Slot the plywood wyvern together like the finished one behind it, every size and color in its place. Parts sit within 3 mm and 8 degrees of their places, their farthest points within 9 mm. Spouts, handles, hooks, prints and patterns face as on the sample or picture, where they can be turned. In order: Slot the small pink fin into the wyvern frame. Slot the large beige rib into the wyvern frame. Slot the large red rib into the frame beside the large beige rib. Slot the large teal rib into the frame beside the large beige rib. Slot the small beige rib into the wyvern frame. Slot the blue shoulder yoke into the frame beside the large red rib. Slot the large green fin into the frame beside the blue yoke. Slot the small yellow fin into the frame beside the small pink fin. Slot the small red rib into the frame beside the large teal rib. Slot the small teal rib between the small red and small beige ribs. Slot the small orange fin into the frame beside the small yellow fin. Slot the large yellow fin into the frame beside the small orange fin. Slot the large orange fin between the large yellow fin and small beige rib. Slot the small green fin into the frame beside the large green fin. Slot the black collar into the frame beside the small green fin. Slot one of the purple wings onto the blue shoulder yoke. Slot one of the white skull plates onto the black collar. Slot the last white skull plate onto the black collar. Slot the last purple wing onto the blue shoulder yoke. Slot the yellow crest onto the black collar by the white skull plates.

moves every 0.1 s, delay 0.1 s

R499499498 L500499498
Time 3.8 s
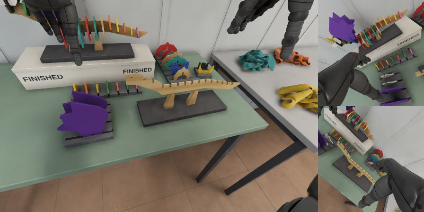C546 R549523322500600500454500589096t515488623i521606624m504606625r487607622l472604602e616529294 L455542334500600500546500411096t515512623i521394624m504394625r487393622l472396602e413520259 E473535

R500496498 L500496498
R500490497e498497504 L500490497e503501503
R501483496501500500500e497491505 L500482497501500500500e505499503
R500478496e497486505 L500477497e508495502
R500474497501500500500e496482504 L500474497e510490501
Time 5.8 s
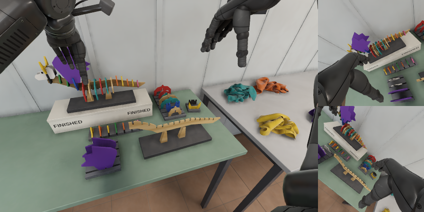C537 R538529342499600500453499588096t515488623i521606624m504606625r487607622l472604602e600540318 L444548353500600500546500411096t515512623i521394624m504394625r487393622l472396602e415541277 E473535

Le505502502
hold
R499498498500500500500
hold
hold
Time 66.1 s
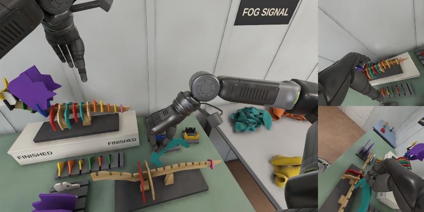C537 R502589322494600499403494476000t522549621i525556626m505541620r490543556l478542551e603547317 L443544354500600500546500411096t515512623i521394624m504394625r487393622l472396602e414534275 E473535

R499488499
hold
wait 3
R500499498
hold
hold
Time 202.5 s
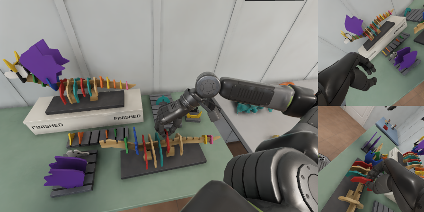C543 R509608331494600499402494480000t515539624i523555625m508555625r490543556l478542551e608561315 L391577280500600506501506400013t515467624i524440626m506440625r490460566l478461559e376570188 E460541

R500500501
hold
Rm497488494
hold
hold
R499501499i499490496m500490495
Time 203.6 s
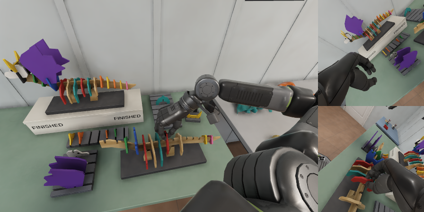C543 R509611331494600499402494480000t515539624i525555625m505554625r490543556l478542551e608561315 L391577280500600506501506400013t515467624i524440626m506440625r490460566l478461559e376570188 E460541

R500504500
R500506500
R500507500
R500507500
R500508500
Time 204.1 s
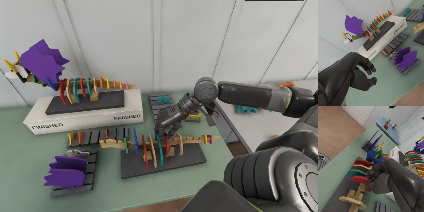C543 R509613331493600499402493480000t515539624i525555625m505554625r490543556l478542551e608561315 L391577280500600506501506400013t515467624i524440626m506440625r490460566l478461559e376570188 E460541

R500507500
R500507500
R500506500
R500504500
hold
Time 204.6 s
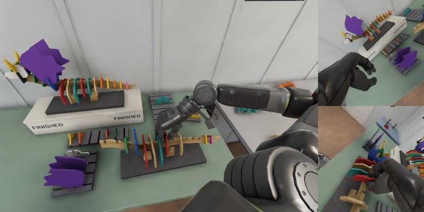C543 R509615331493600499402493480000t515539624i525555625m505554625r490543556l478542551e608561315 L391577280500600506501506400013t515467624i524440626m506440625r490460566l478461559e376570188 E460541

hold
R500501500t501512496i498495499m500495498
R500499500t499500500i500499500m500499500
Rt500499500i500501500m500501500
R500498500t500498500i500501500m500502500
R500493500t500498499i500502499m500502499
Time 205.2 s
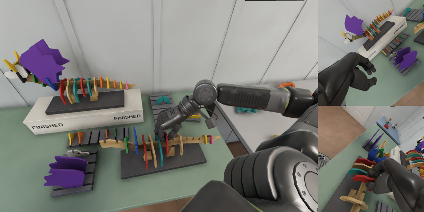C543 R509615331494600499402494480004t515537625i525557626m505556626r490543556l478542551e608561315 L391577280500600506501506400013t515467624i524440626m506440625r490460566l478461559e376570188 E460541

R500488500t500498499i500503499m500502499
R500491500t500497500i500504500m500503500
Ri500503500
Rt500498500r500499502l500499503
Rt500503500i499496500m501498500r500498510l501497509
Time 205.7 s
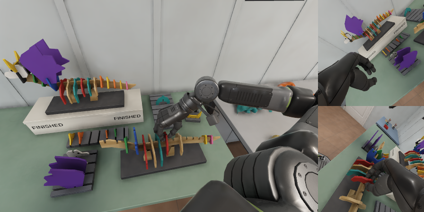C543 R509612331494600499402494480011t515534624i525561625m505559625r490543556l478542551e608561315 L391577280500600506501506400013t515467624i524440626m506440625r490460566l478461559e376570188 E460541

Rt500505500i499495500m501495500
Ri499495500m501495500r500499507
Rt500504500i499494500m501495500
Rt500501499i499498499m500499499
Rt501510496i498495498m500495497r500500499l500501499
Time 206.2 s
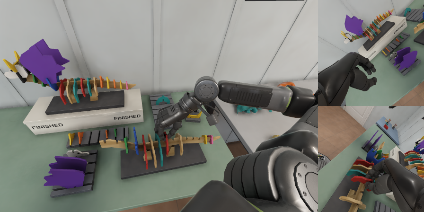C543 R509612331494600499402494480003t515538625i524556626m506556626r490540566l479539560e608561315 L391577280500600506501506400013t515467624i524440626m506440625r490460566l478461559e376570188 E460541

Rt502520492i498491496m499491495r500500497l501500497
Rt503525489i498488495m499488494
Rm499488494r500500497l501500497
Ri497488495r500500497l501500497
hold
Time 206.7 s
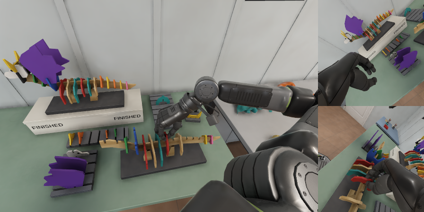C543 R509612331494600499402494480000t515540624i525555625m506555625r490540563l479539557e608561315 L391577280500600506501506400013t515467624i524440626m506440625r490460566l478461559e376570188 E460541

R499498499r500500497l500500498
R499496499r500501497l500500498
R499494500
R499492500r500501497l500501498
R500490499e500504499
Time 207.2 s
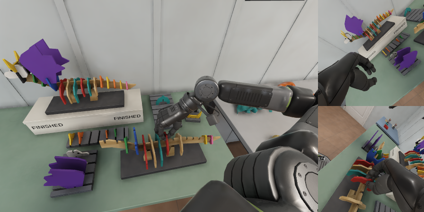C543 R509611331494600499402494480000t515540624i523555625m507555625r490541559l479539553e608561315 L391577280500600506501506400013t515467624i524440626m506440625r490460566l478461559e376570187 E460541

R500491499
R500495499r500501499l500501499
R500498500
hold
Rm499487493r499501499l500501499
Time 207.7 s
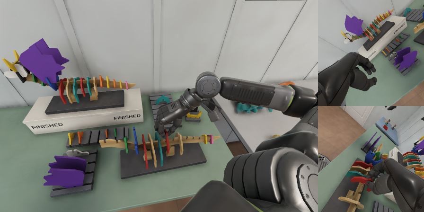C543 R509608331494600499402494480000t515540624i523555625m507555625r490542557l478541551e608561315 L391576280500600506501506400013t515467624i524440626m506440625r490460566l478461559e376570188 E460541

hold
R500500500
R500502501500499501500
R500504501499499502500
R500505500
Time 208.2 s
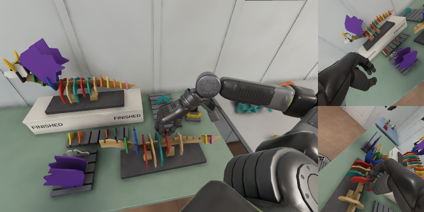C543 R509608331493600499402493479000t515540624i523555625m508555625r490543556l478542551e608562314 L391576280500600506501506400013t515467624i524440626m506440625r490460566l478461559e376570188 E460541

R500505500
R499505500
R499505500
R500506499
R500507500
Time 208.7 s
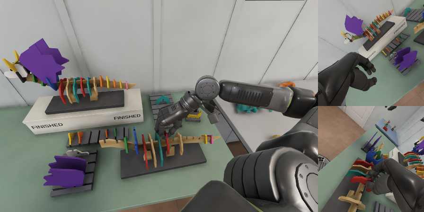C543 R509611331492600498403492479000t515540623i523555625m508555625r490543556l478542551e608561314 L391576280500600506501506400013t515467624i524440626m506440625r490460566l478461559e376570188 E460541

R500507500
R500508500
R500509500
R501509500
R501509500
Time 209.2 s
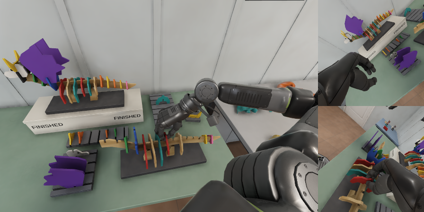C543 R509614331492600498403491479000t515540623i523555625m508555625r490543556l478542551e608561315 L391576280500600506501506400013t515467624i524440626m506440625r490460566l478461559e376570188 E460541

R500508500
hold
Ri498489496
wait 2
R500502500t501512496i499495498m498493497
R500500500t499500500i499500500m500499500
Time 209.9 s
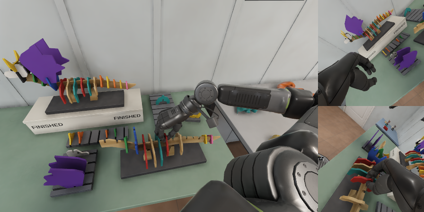C543 R509615331491600498403491479000t516540624i524555625m508555625r490543556l478542551e608561315 L391576280500600506501506400013t515467624i524440626m506440625r490460566l478461559e376570188 E460541

R500499500t500499500i500501500m500501500
Rt500499500i500501500m501501500
R500499500t500498499i500502499m500502499
R500496500t500498499i500503499m500502499
R500490500t500497499m500503499
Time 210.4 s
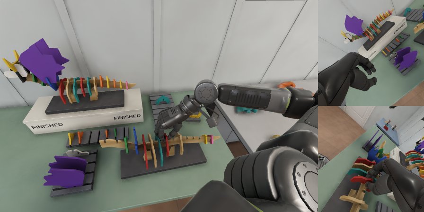C543 R509614331492600498403492479006t515537624i524558625m508557625r490543556l478542551e608561314 L391576280500600506501506400013t515467624i524440626m506440625r490460566l478461559e376570188 E460541

R499485499500500499500t500498500i500502500
R497484499t500499501r500499502l500499501
R494485499500500499500t500499501m499501501r500499504l500499504
R491491498t500499501l501497504
R490496498500500499500m498501501r500499506l501499505
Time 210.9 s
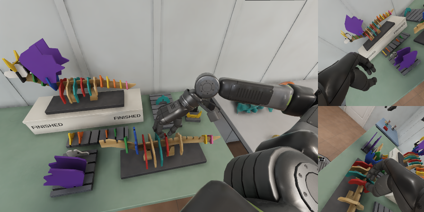C543 R508607331493600498402493479011t515534624i524560625m508560625r490542558l478541553e607560316 L391576280500600506501506400013t515467624i524440626m506440625r490460566l478461559e376570188 E460541

R492501498t500499500
R497504499r500500504l500500503
R501505500r500500502
R503505501r500500502l500500502
R502505501
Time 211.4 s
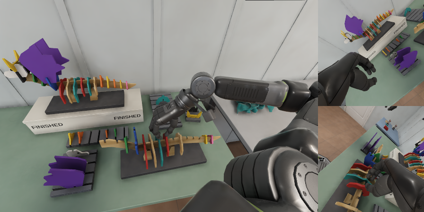C543 R506609330494600498402494479012t515534624i524560625m506561625r490541564l478539558e606559318 L391576280500600506501506400013t515467624i524440626m506440625r490460566l478461559e376570188 E460541

R501507500l501500501
Rt499498501r500499501
Rt499497502
Rl500500501
Rt499496502
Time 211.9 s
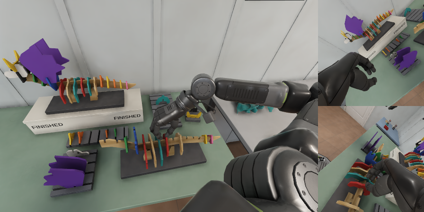C543 R506610330494600498402494479010t516535624i524560625m506561625r490540566l479539559e606559318 L391576280500600506501506400013t515467624i524440626m506440625r490460566l478461559e376570188 E460541

Rt498496501
R500504501t498495501
R500506501
R500508501
R500509501
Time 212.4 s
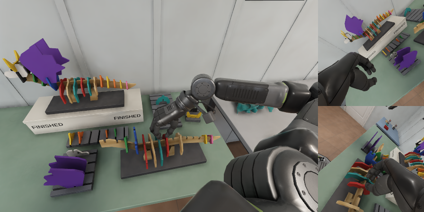C543 R506610330494600498402494479011t515534625i524560625m506561625r490540566l478539560e606559318 L391576280500600506501506400013t515467624i524440626m506440625r490460566l478461559e376570188 E460541

R500508501t498495500
hold
R500506501500500500500
hold
R500506501500500500500
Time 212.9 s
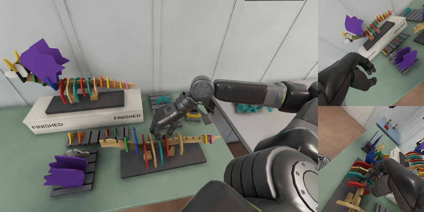C543 R506612331494600499402494479012t515534623i524560625m506561625r490540566l478539560e606559319 L391576280500600506501506400013t515467624i524440626m506440625r490460566l478461559e376570188 E460541

Rt498494502
R500504501
R500497501500501500500
R500489503500502500500
R500478509500508501500t499500500
R500473517500514500500t501504499
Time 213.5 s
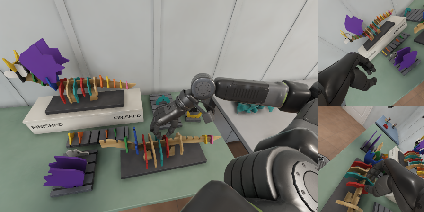C543 R506607332494600499401494485017t514529625i524560625m506561625r490540566l478539560e606559317 L391576280500600506501506400013t515467624i524440626m506440625r490460566l478461559e376570188 E460541

R501478527500517500500
R501485535500519500500
R501492540500519500500
R500496541501519500500
R500498541501519500500
